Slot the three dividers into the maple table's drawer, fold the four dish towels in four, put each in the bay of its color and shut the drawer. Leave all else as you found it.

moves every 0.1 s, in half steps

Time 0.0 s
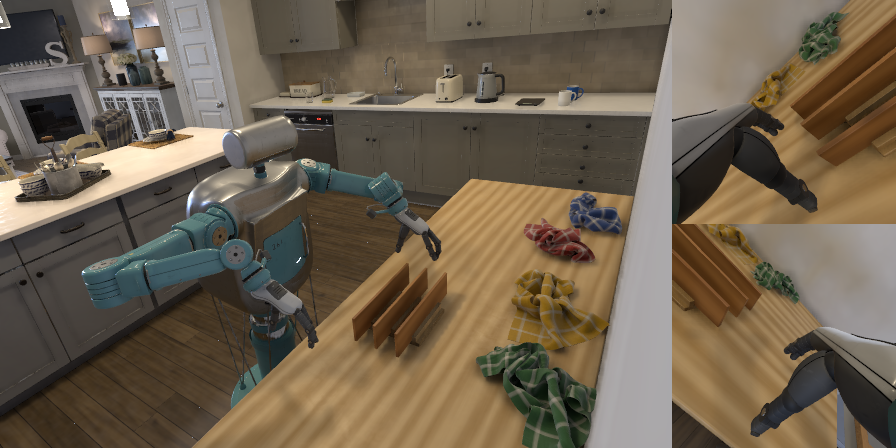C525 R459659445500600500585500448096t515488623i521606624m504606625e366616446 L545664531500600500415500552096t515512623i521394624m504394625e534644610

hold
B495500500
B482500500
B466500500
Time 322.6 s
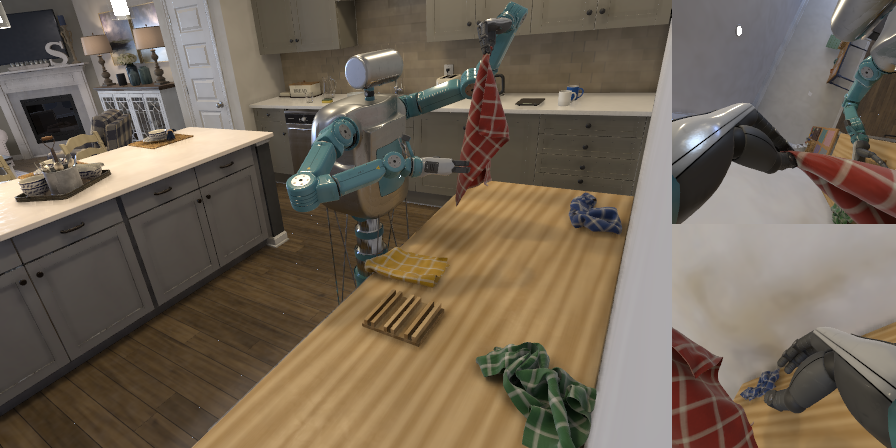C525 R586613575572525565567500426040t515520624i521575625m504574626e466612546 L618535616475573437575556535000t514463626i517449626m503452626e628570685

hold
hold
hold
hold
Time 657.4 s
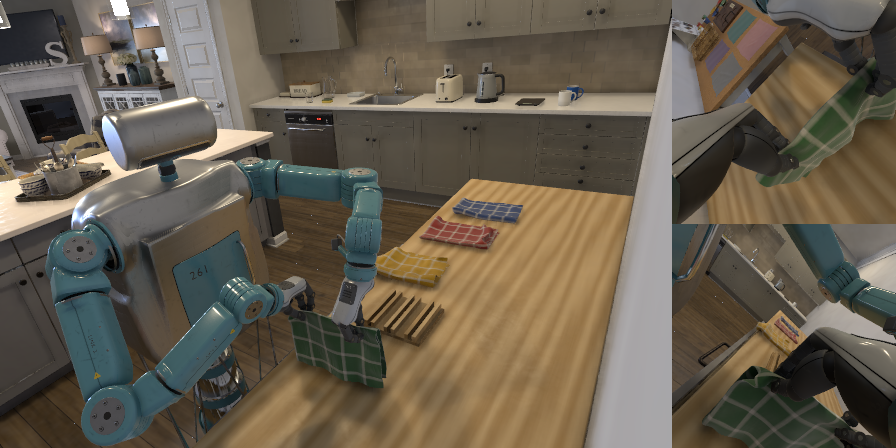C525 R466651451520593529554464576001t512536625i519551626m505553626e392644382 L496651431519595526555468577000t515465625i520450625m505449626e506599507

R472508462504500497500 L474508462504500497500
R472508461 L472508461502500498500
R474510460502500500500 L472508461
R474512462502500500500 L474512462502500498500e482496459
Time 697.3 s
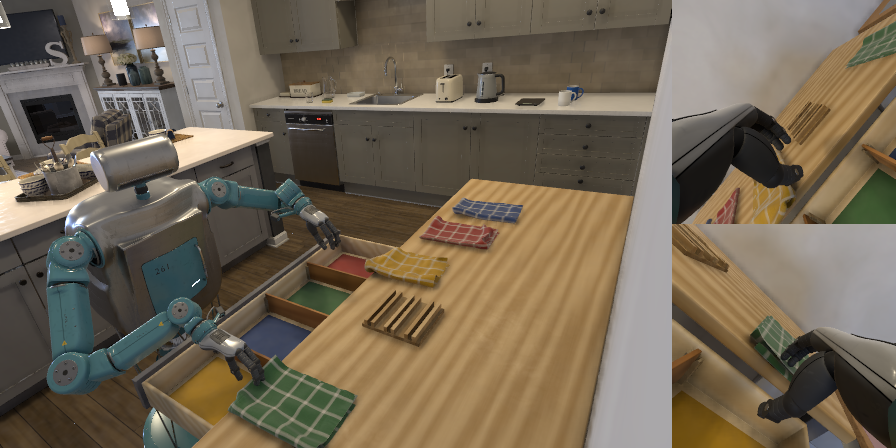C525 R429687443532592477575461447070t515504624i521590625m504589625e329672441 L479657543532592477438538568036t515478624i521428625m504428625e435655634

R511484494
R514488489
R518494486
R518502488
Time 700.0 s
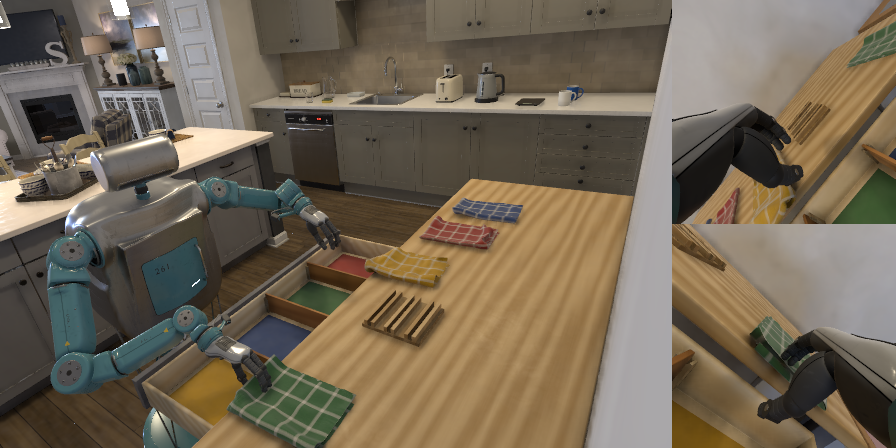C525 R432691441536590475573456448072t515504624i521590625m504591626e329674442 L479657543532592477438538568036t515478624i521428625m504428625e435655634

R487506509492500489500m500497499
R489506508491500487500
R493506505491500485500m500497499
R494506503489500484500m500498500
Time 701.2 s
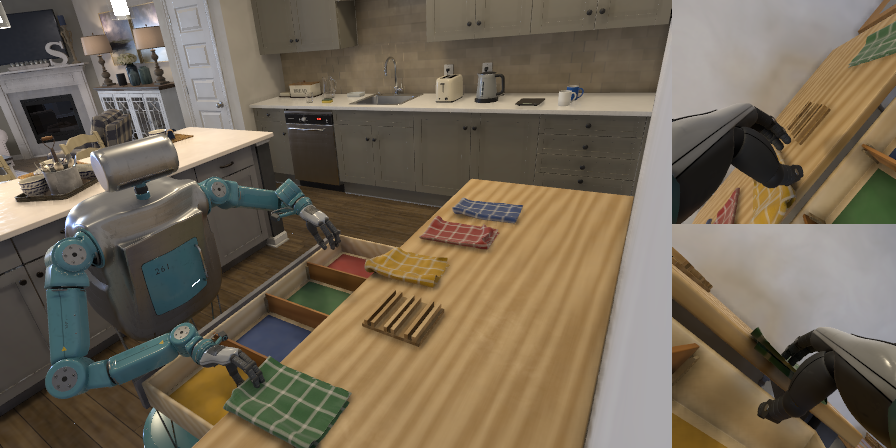C525 R429694442558570459557429460071t515504624i521590625m504589625e317682449 L479657543532592477438538568036t515478624i521428625m504428625e435655634

hold
R502498500t500503500i500496500m500497500
R502494500t500505500i500494500m500495500
R502494498t500505500i500494500m500495500
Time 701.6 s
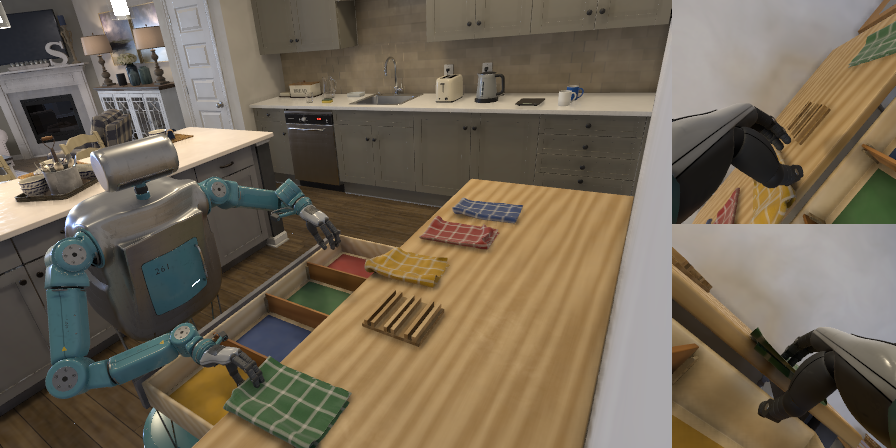C525 R430693442558570458557428460065t515506624i521586625m504587625e318682449 L479657543532592478438538568036t515478624i521428625m504428625e435655634

R502494498t500505500i500494500m500495500
R502494498t500505500i500495500m500495500
R502494500t500505500i500495500m500495500
R504494499t500504500i500495500m500495500
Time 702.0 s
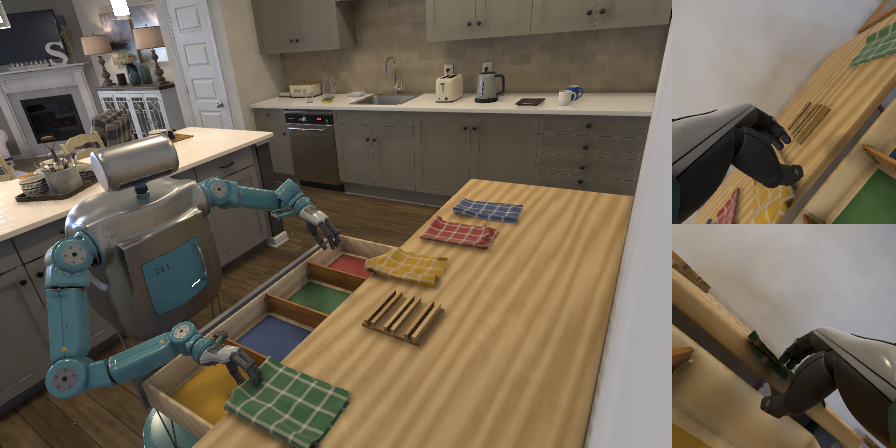C525 R430692442558570458557428460055t515511624i521580625m504582625e318682449 L479657543532592478438538568036t515478624i521428625m504428625e435655634

R504494499t500504500i500495500m500495500
R502494498t500504500i500495500m500495500
R502494500t500504500i500496500m500495500
R502494500t500504500i500496500m500495500
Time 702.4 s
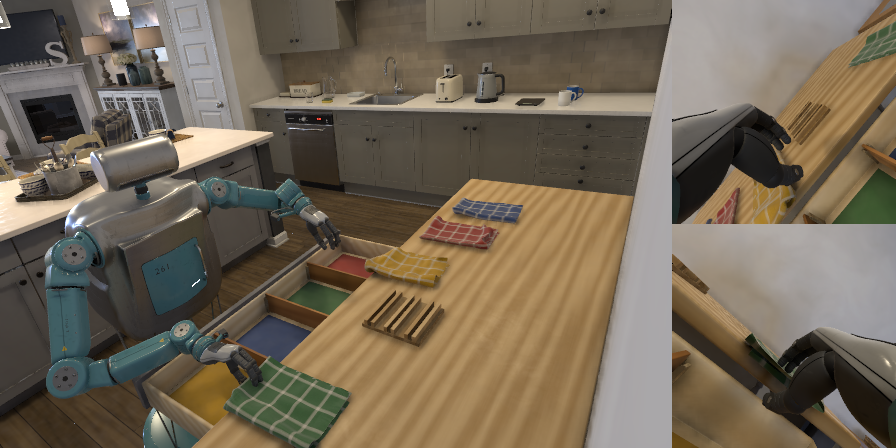C525 R431691442558570458557428460043t515517624i521574625m504575625e319682448 L479657543532592477438538568036t515478624i521428625m504428625e435655634

R502496500t500504500i500496500m500495500
R502496498t500504500i500496500m500495500
R502494498t500504500i500496500m500495500
R502494500t500504500i500496500m500495500
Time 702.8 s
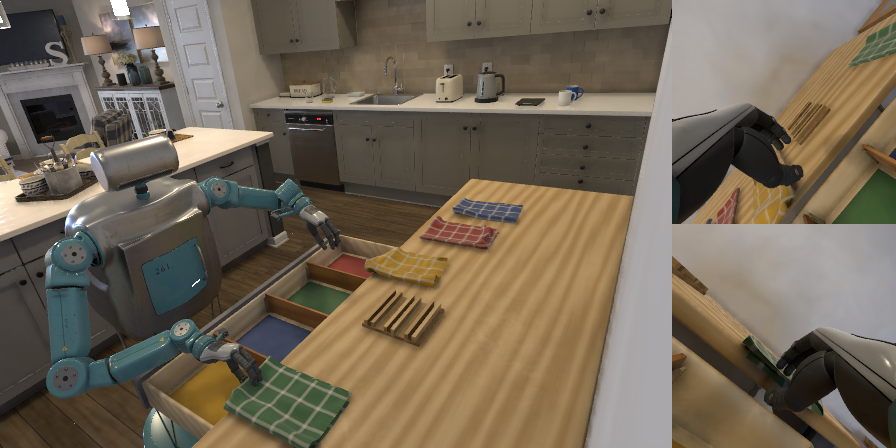C525 R431690441558570458557428460033t515521624i521569625m504568625e319681448 L479657543532592478438538568036t515478624i521428625m504428625e435655634

R502494500t500504500i500496500m500495500
R502494500t500505500i500496500m500495500
R502494498t500505500i500496500m500495500
R502494498t500505500i500496500m500495500
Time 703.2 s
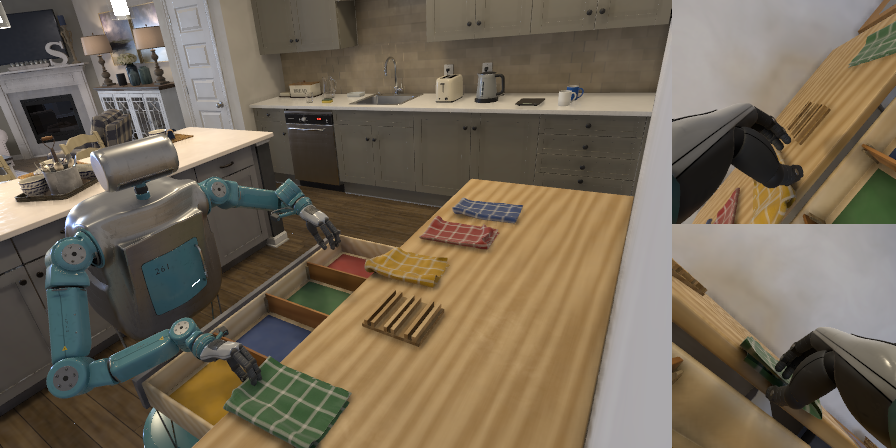C525 R431688441558570459557428460022t515526624i521564625m504562625e320681448 L479657543532592478438538568036t515478624i521428625m504428625e435655634

R502494500t500505500i500496500m500495500
R502496500t500505500i500496500m500495500
R502498500t500505500i500496500m500495500
Rt499505500i500496500m500495500
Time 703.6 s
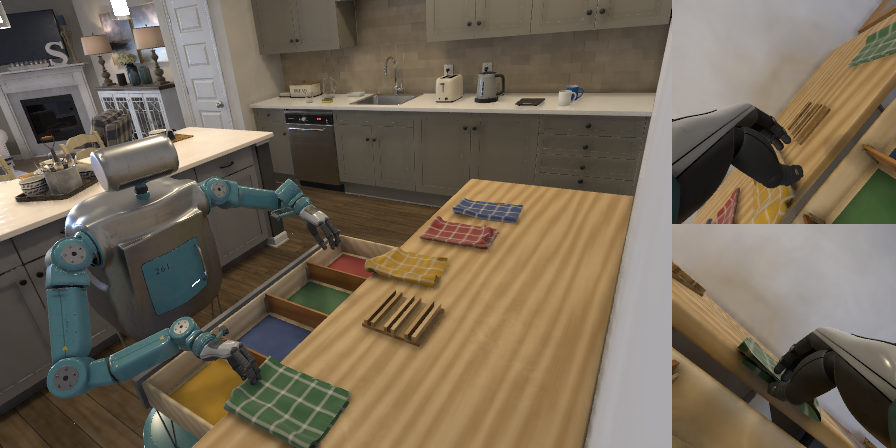C525 R432688441558570458557428460011t516532625i521559625m504556625e320681448 L479657543532592478438538568036t515478624i521428625m504428625e435655634

Rt499505500i500495500m500495500
Rt500505500i500495500m500495500
Rt500505500i500495500m500495500
R500500500t500506500i500494500m500494500
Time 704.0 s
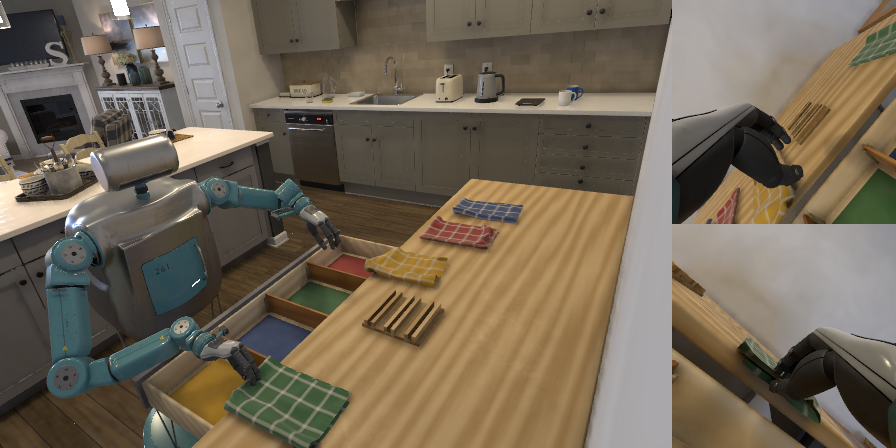C525 R432687441558570458557428460003t515536625i521555626m504552627e320681448 L479657543532592477438538568036t515478624i521428625m504428625e435655634

R500500500502500500500t500508499i500494499m500494499
Rt500507499i500493498m500497498
Rt501514496i499492497m500493496
Rt502522493i499489496m501490495
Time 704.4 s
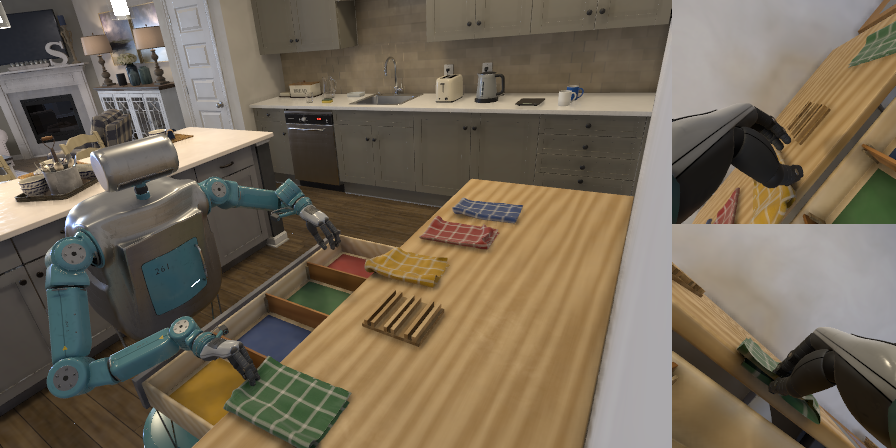C525 R432687441559570459557428459001t514535626i521550625m504551627e320681447 L479657543532592478438538568036t515478624i521428625m504428625e435655634

Rt503528489i498486494m501489495
hold
R500498500
R500492500
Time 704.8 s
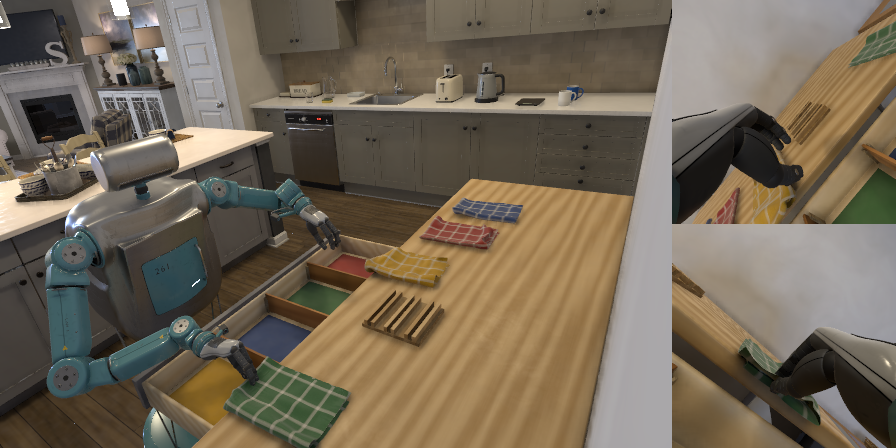C525 R432687441559570459557428459000t513536626i517551625m504551627e320681447 L479657543532592477438538568036t515478624i521428625m504428625e435655634

R500482498500500502500
R502470498503500504500e512484486
R504464497505500505500e519480482
R506460497506500509500
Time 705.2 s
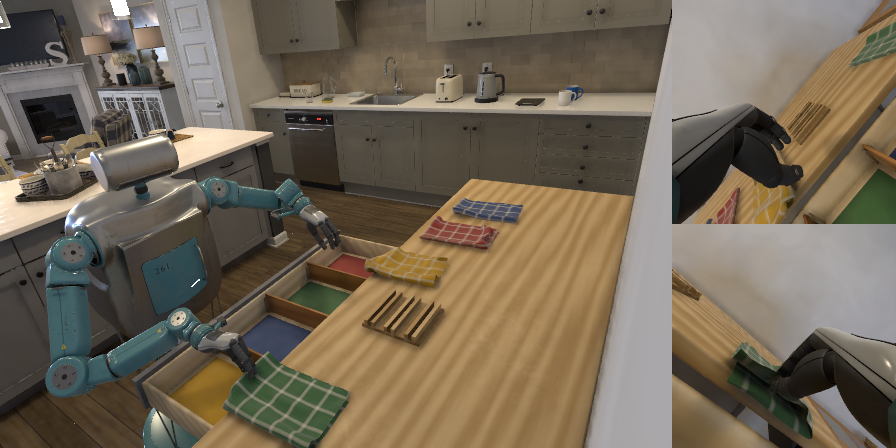C525 R432681441556573461559431458000t513536626i517551626m504549627e322678445 L479657543532592478438538568036t515478624i521428625m504428625e435654634

R507462495506500511500
R509460494509500513500
R509462494511500514500
R509466494509500513500
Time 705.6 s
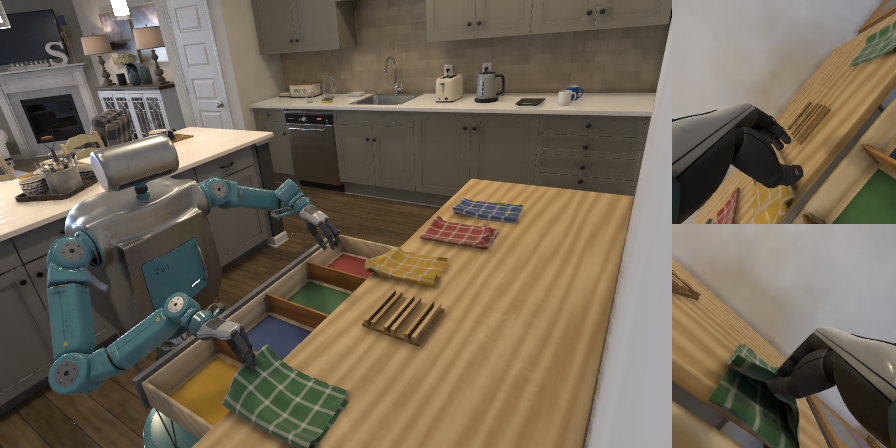C525 R434673440549580466565440454000t513536626i517551626m504549627e329674442 L479657543532592478438538568036t515478624i521428625m504428625e435655634

R506474497506500509500
R504484497503500506500
R502492498503500504500
hold
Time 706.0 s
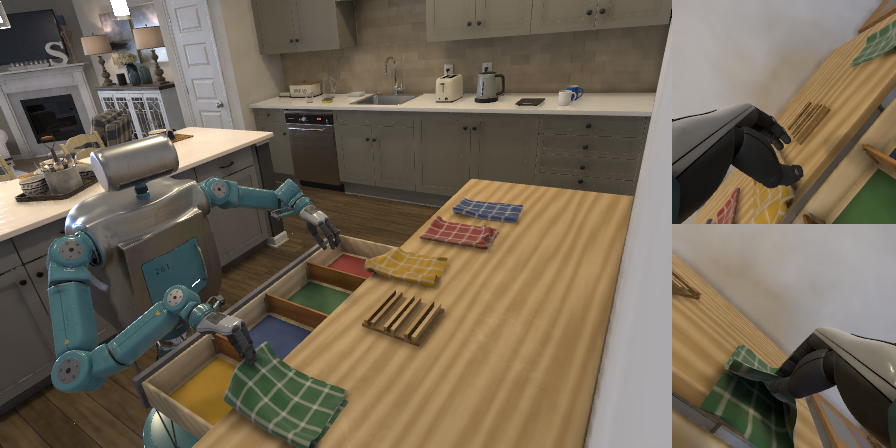C525 R434670439546583468568444452000t513536626i517551626m504549627e332671440 L479657543532592478438538568036t515478624i521428625m504428625e435655634

hold
hold
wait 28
R500504500
R498508500
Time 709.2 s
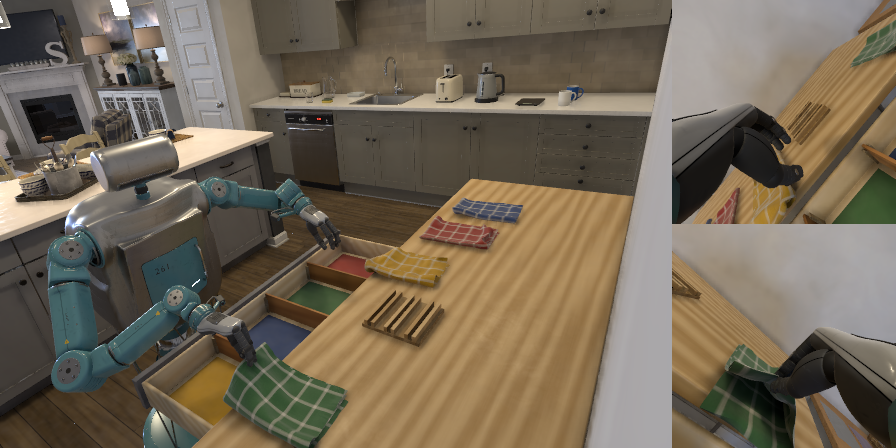C525 R434670439546583468567444452000t513536626i517551626m504549627e332671440 L479657543532592477438538568036t515478624i521428625m504428625e435655634

R496518503500500502500
R496524503
R496530503503500504500
R496532503e490504502
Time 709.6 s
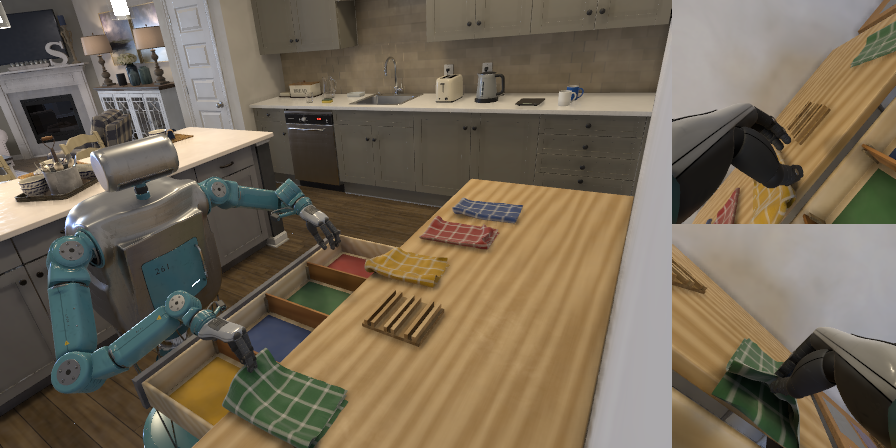C525 R433676440544584469569446451000t513536626i517551626m504549627e331673441 L479657543532592477438538568036t515478624i521428625m504428625e435655634

R494530503503500504500
R494528503
R496522503502500502500
R498514502
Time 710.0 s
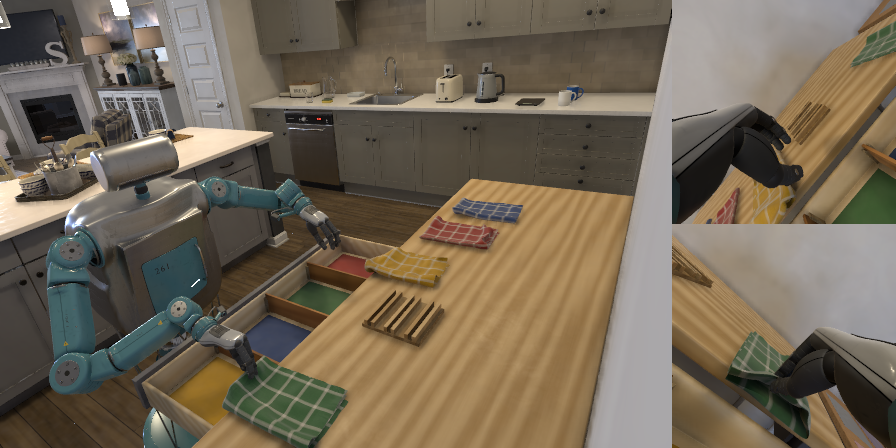C525 R432681441543585470569448451000t513536626i517551626m504549627e329674442 L479657543532592478438538568036t515478624i521428625m504428625e435654634

hold
hold
hold
hold
hold
R500498500
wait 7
Rt504526490
Rt503515495i503494498m500502499
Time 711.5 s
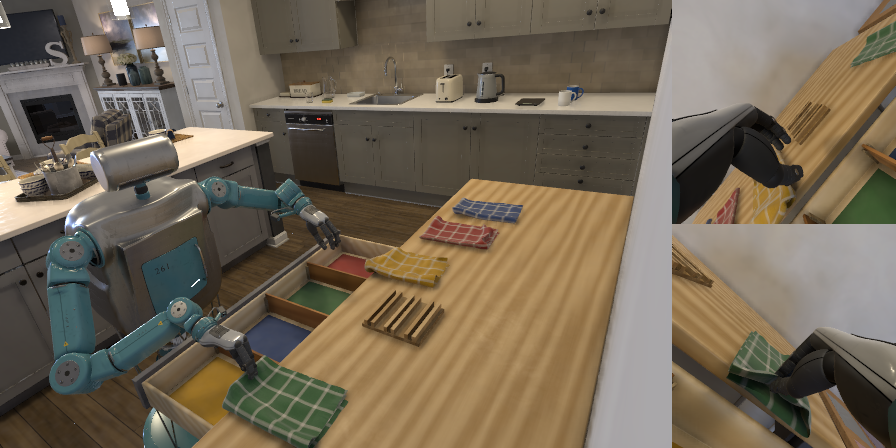C525 R432681441543585470569447450000t513536626i517551626m504549626e328674442 L479657543532592478438538568036t515478624i521428625m504428625e435654634

Rt502490500i503514502m500522501
Rt502474500i503531501m500539501
Rt501466499i502536499m501532500
Rt500475499i501524499m501516498
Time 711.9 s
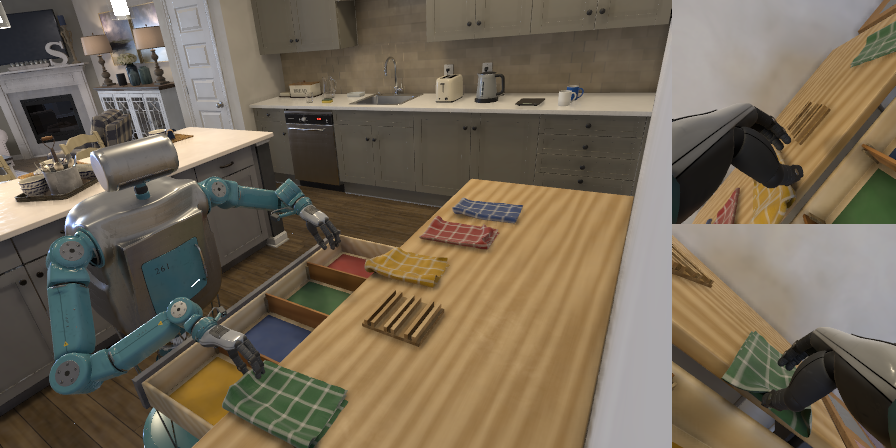C525 R432681441543585470569447450057t516511625i521582626m504584627e328674442 L479657543532592478438538568036t515478624i521428625m504428625e435654634

Ri501512498m500507497
hold
hold
Ri500501500
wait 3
Rt500501500
hold
hold
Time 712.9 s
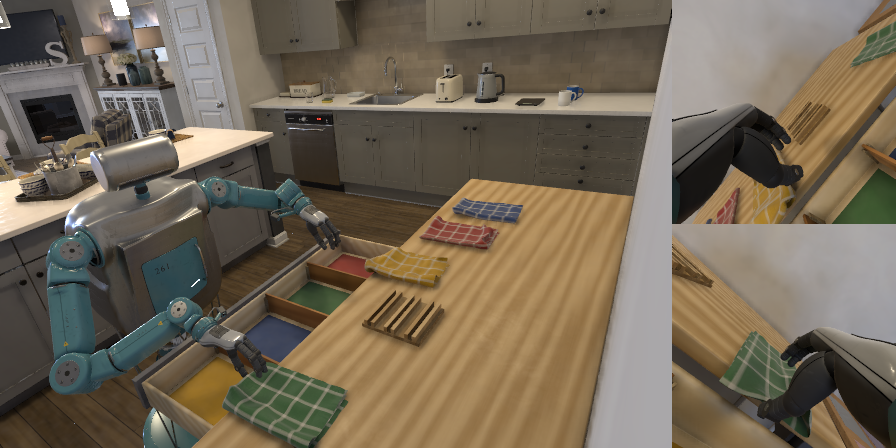C525 R432681441543585470569447450070t515504625i521589625m504589625e328674442 L479657543532592477438538568036t515478624i521428625m504428625e435654634

R502500500500500502500
R502500500501500504500
R502500500503500504500
R502502498505500505500
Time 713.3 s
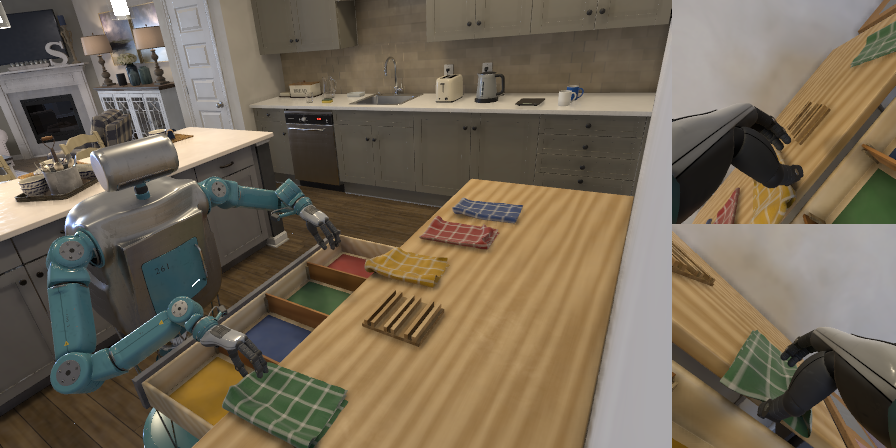C525 R433681441541587471570450450070t515504625i521589625m504589625e329674442 L479657543532592478438538568036t515478624i521428625m504428625e435654634

R502502498503500506500
R502502498503500506500
R502502500503500506500
R504502499505500505500
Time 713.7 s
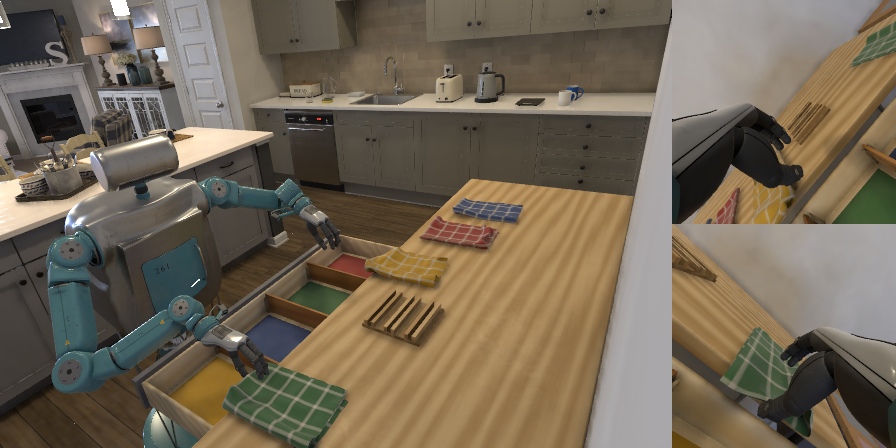C525 R433682440538589473572454449070t515504625i521589625m504589625e331673442 L479657543532592478438538568036t515478624i521428625m504428625e435654634

R504502497505500505500
R502500498503500506500
R502500498503500506500
R504502499503500506500
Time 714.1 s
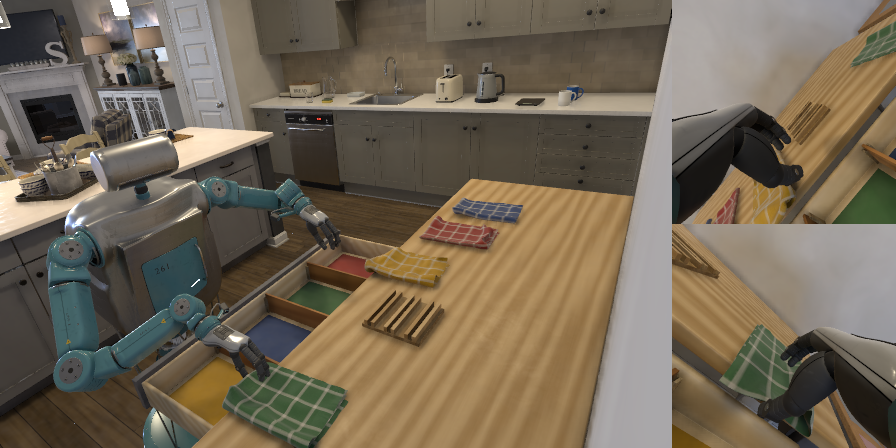C525 R433682440534591476574459447070t515504625i521589625m504589625e332672441 L479657543532592478438538568036t515478624i521428625m504428625e435654634

R504502499503500506500
R502500500503500504500
hold
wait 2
R498502500
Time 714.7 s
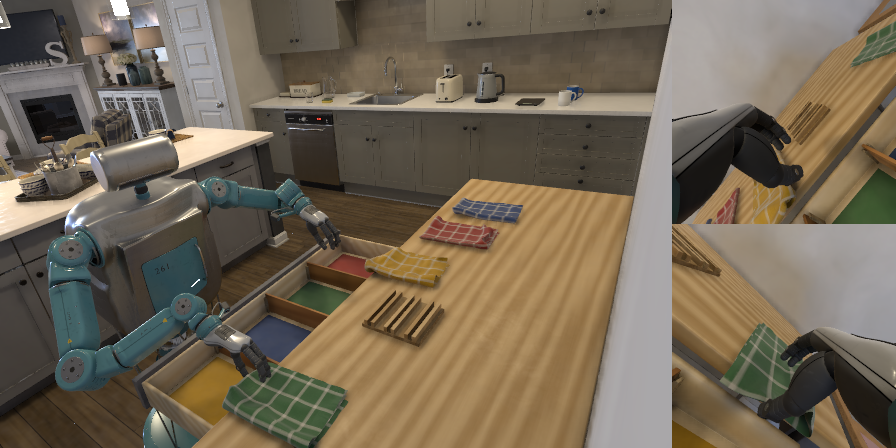C525 R434682440532592478575461447070t515504625i521589625m504589625e334671441 L479657543532592477438538568036t515478624i521428625m504428625e435654634

R494506503
R493512503
R491516506
R493520505
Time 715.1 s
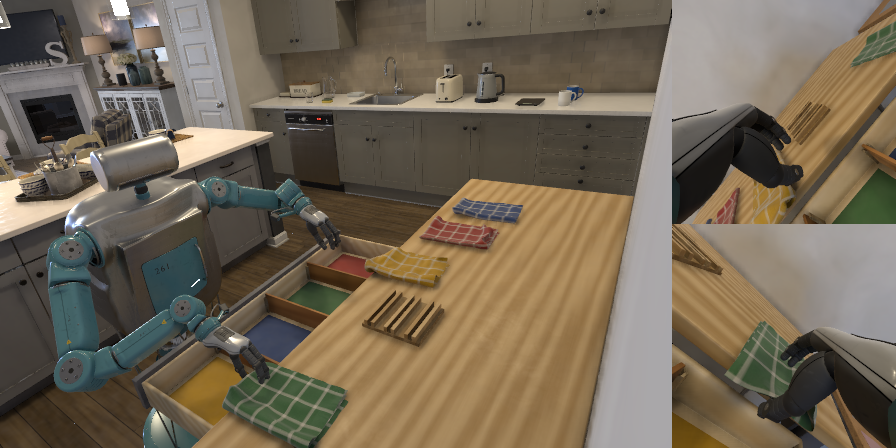C525 R432684441532592477575461447070t515504625i521589625m504589625e332672442 L479657543532592477438538568036t515478624i521428625m504428625e435654634

R496522503
R500522500
R500522500
R500518500
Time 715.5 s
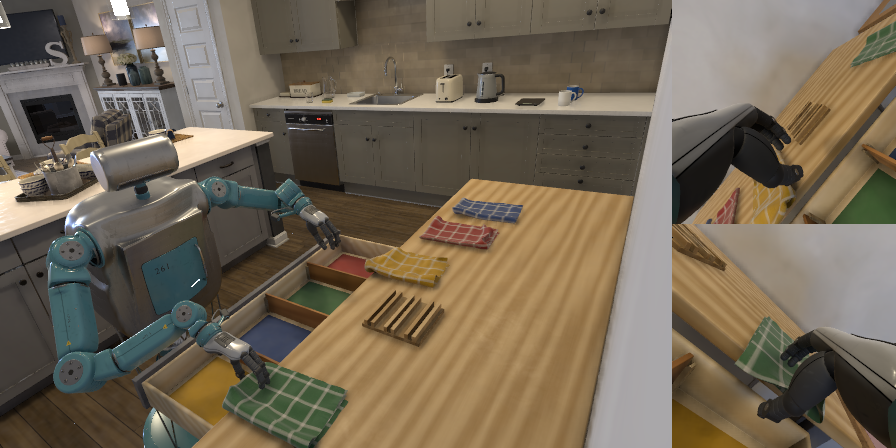C525 R432689441532592477575461447070t515504625i521589625m504589625e330674443 L479657543532592478438538568036t515478624i521428625m504428625e435654634

R500510500
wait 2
Rm500501501
hold
R500502500
hold
R500504500
hold
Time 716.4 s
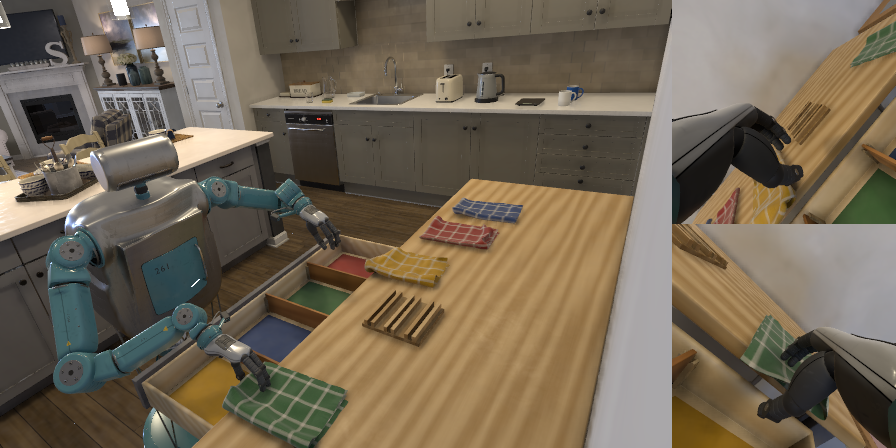C525 R432690441532592477575461447071t515504625i521590625m504590626e330675443 L479657543532592477438538568036t515478624i521428625m504428625e435654634

R495504505m501500500e497498494
R491504508
R487504509500500500500m501498500
R485504509500500498500
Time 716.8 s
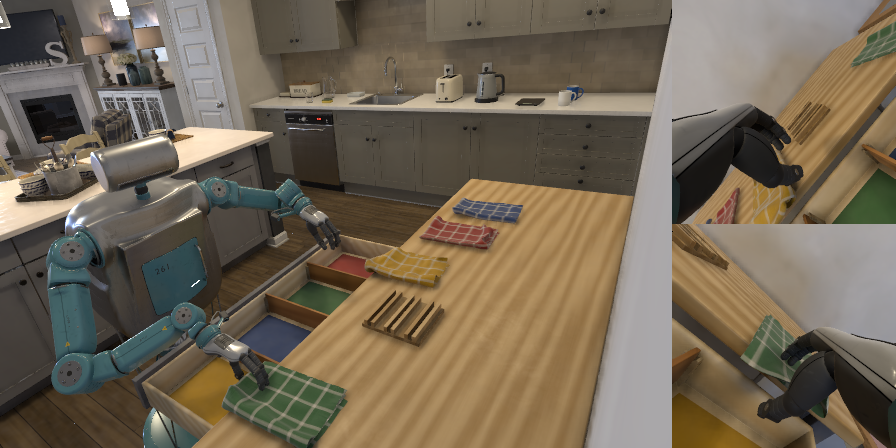C525 R430691442533592477575460447072t515504625i521590625m505591626e329675443 L479657543532592477438538568036t515478624i521428625m504428625e436655634

R485504509500500498500m500497500
R489506508497500496500i500498500
R493508505492500491500m500496500
R496510503489500486500
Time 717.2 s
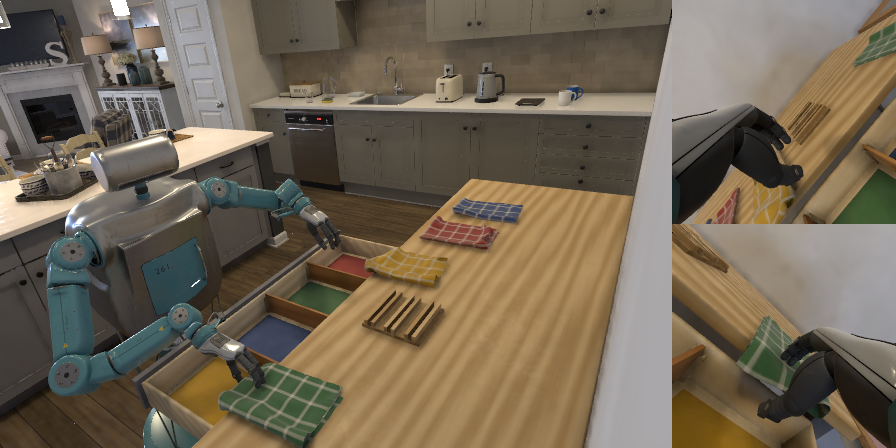C525 R428691444537589474573455448071t515504625i521590625m505591626e326676444 L479657543532592477438538568036t515478624i521428625m504428625e435655634

R498510500488500482500m499496500
R500512498488500482500m499497499
R500512498486500482500
R500512498486500480500
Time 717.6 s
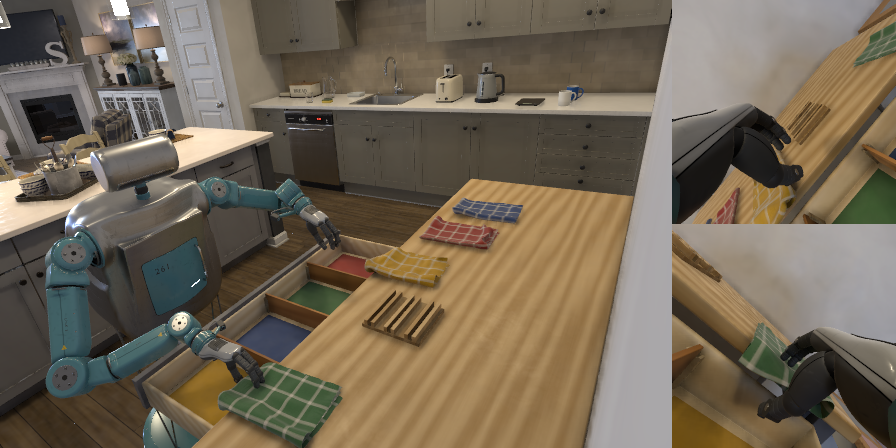C525 R429693443548581466566441453069t515504625i521589625m504589625e321680446 L479657543532592477438538568036t515478624i521428625m504428625e435655634

R500512500486500480500
R500510500488500482500
R500508500491500487500
R502506500495500493500m500499501
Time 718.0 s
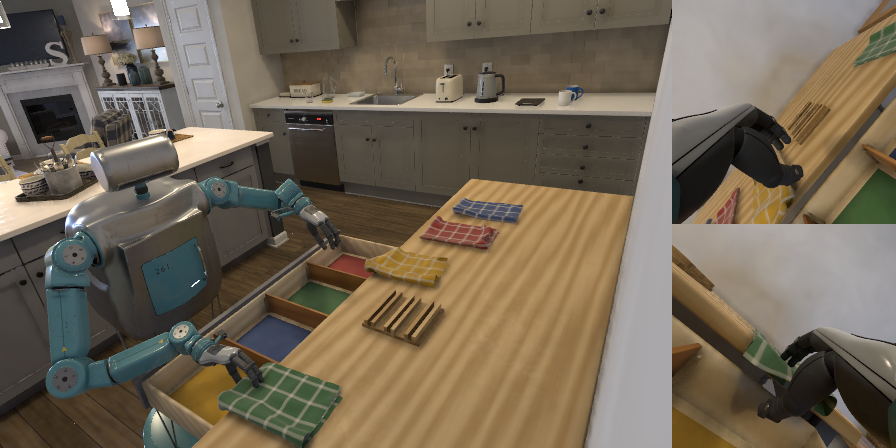C525 R429694443557571460558430459069t515504625i521589625m504588625e317683450 L479657543532592477438538568036t515478624i521428625m504428625e435655634

R502504500497500496500i500500501m501500501
R500502500
Re501496496
Ri500499500
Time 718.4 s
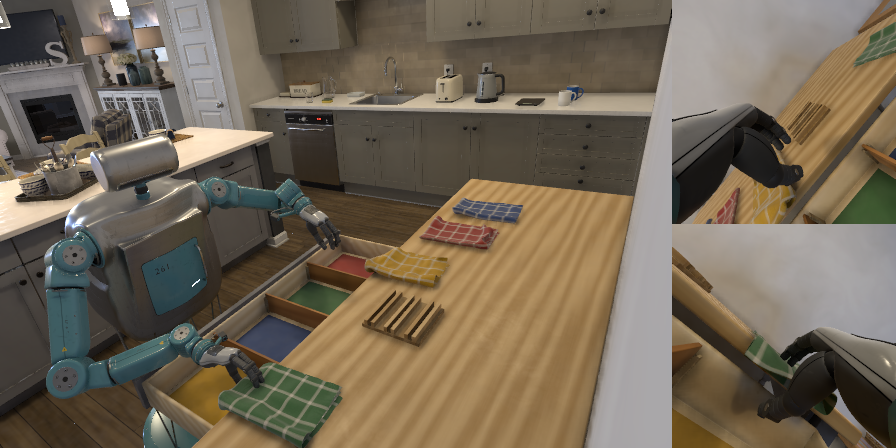C525 R429694443559570459557428459070t515504625i521590626m504589626e317683450 L479657543532592477438538568036t515478624i521428625m504428625e435655634

hold
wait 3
R500500500
R500496500i500499499
R502492498m500500499
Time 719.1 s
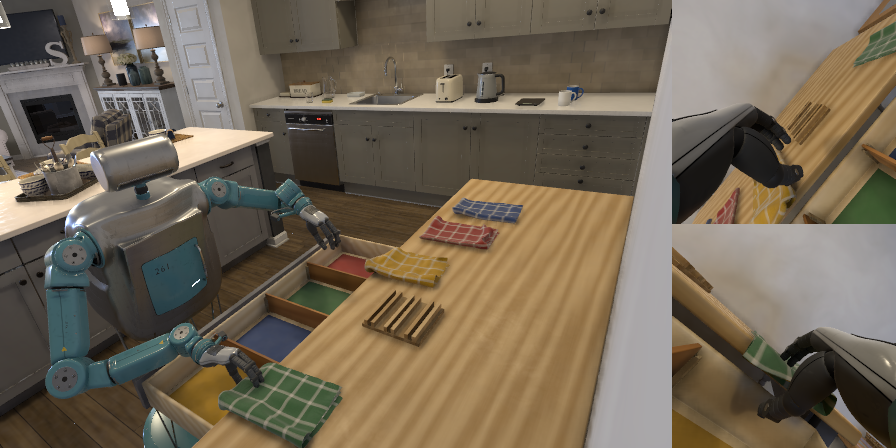C525 R429694443559570459557429459069t515504625i521589625m505589626e317683450 L479657543532592477438538568036t515478624i521428625m504428625e435655634

R502488498
R504490497
R507492495
R511496492i500501501m500500501
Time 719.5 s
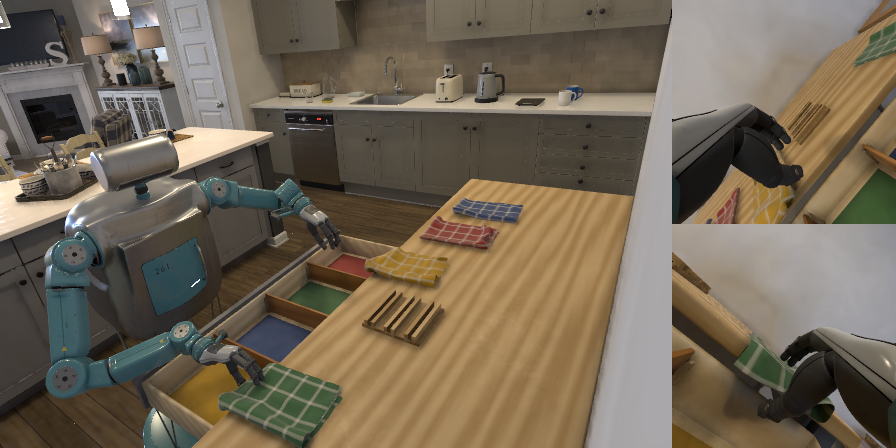C525 R430692442559570459557429459070t515504625i521589625m504589625e318682449 L479657543532592477438538568036t515478624i521428625m504428625e435655634

R513500491
R513500493
R511500494
R509500494
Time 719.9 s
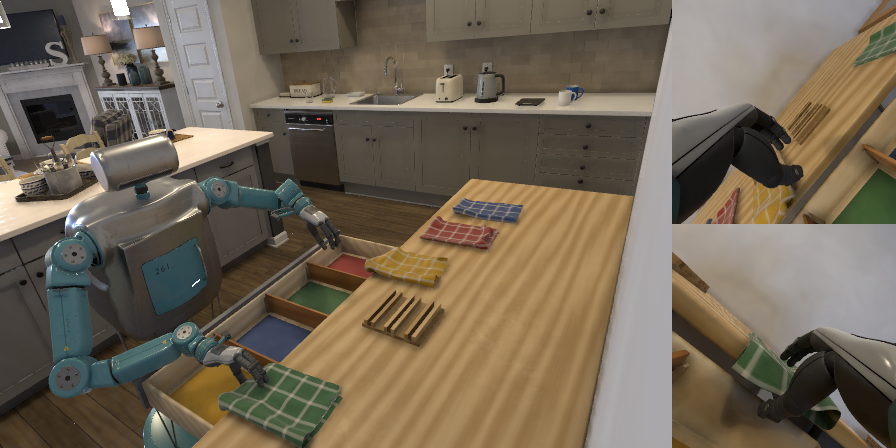C525 R433692441559570459557429459070t515504625i521590626m504589626e320682449 L479657543532592478438538568036t515478624i521428625m504428625e435655634

R505500495
hold
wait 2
R500498500t500503500i500497500m500495500
hold
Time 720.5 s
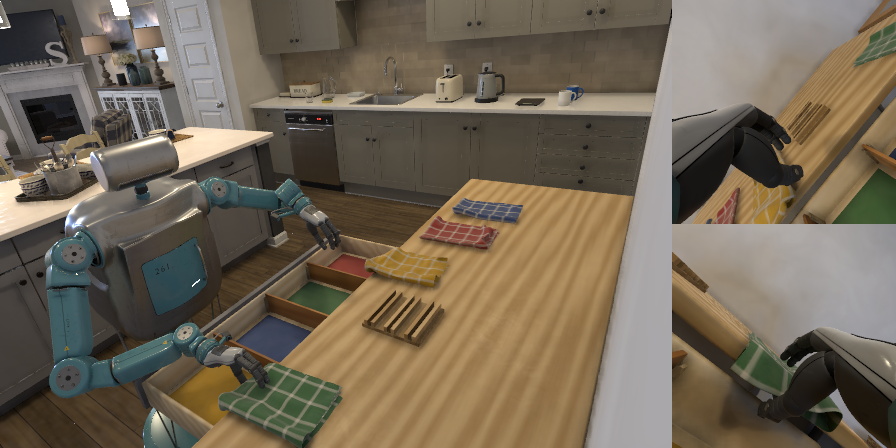C525 R433692440559570459557429459069t515505625i521589626m504588626e321682449 L479657543532592478438538568036t515478624i521428625m504428625e435655634

R498496500t500503500m500495500
R498496502t500503500i500497500m500495500
R498496502t500503500m500495500
R498496502t500503500i500497500m500495500
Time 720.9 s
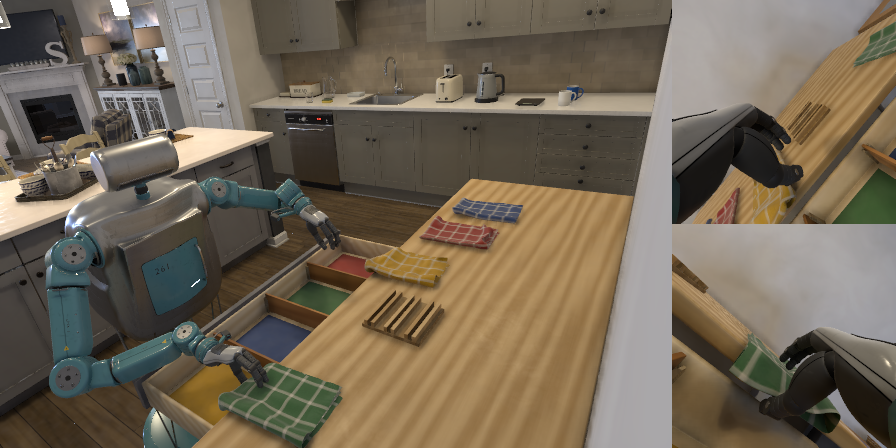C525 R433691440559570459557429459061t515508625i521586626m505582626e320682449 L479657543532592478438538568036t515478624i521428625m504428625e435655634

R498494500t500503500i500497500m500494500
R498494500t500504500i500496500m500494500
R498496500t500504500i500496500m500494500
R498496500t500504500i500496500m500494500
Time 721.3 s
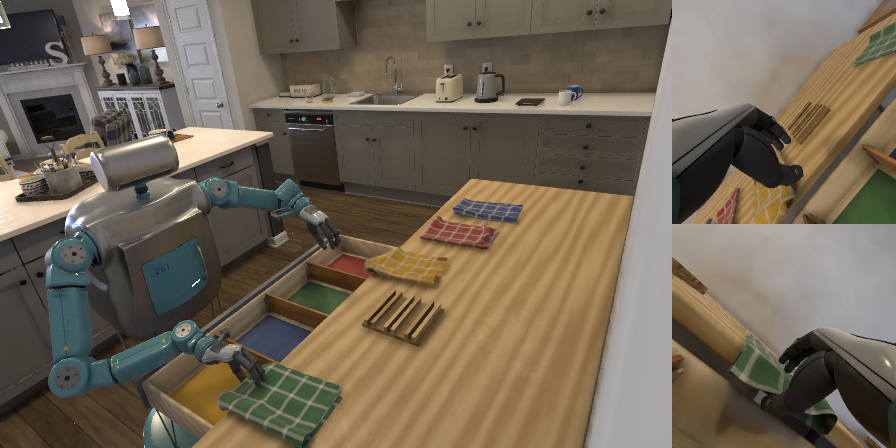C525 R432690441559570459557429459050t515512625i521581626m505574626e320682448 L479657543532592477438538568036t515478624i521428625m504428625e435655634

R498496502t500504500i500495500m499494500
R496496503t500504500i500494500m499494500
R496496503t500505500i500494500m500494500
R496496503t500505500i500493500m500494500
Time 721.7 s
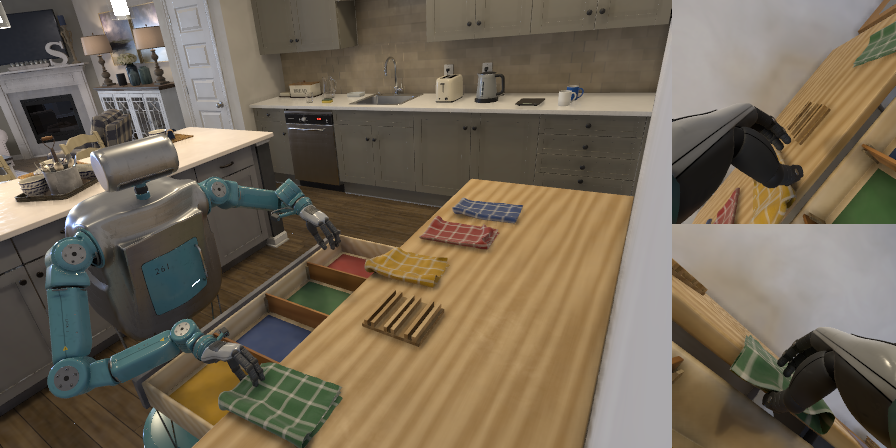C525 R432689441559570459557429459039t515517625i521575626m504567626e320681448 L479657543532592477438538568036t515478624i521428625m504428625e435655634

R498496502t500505500i500493500m500494500
R498496500t500505500i500493500m500494500
R496496501t500506500i500493500m500494500
R496496503t500506500i500493500m500494500
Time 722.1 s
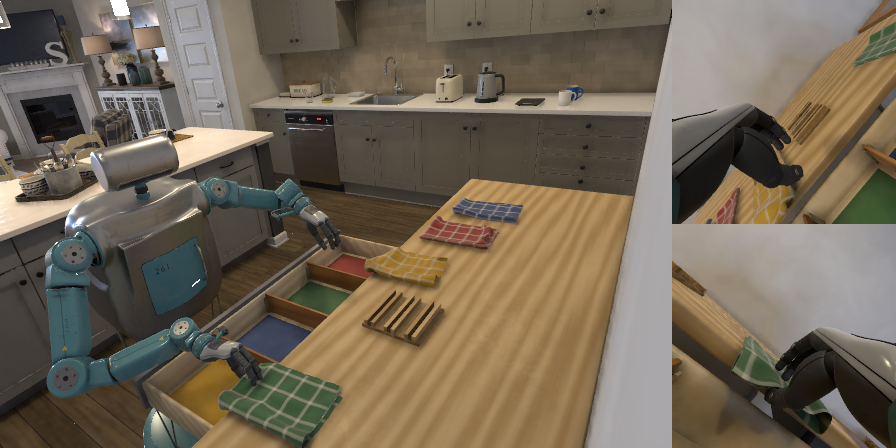C525 R431688441559570459557429459025t515523625i521566626m504559626e320681448 L479657543532592477438538568036t515478624i521428625m504428625e435655634

R496496503t500506499i500493499m500494499
R498496502t500506499i500493499m500494499
R498496502t500506500i500494500m500494500e501496496
R496496503i500495500m500494500e501496496
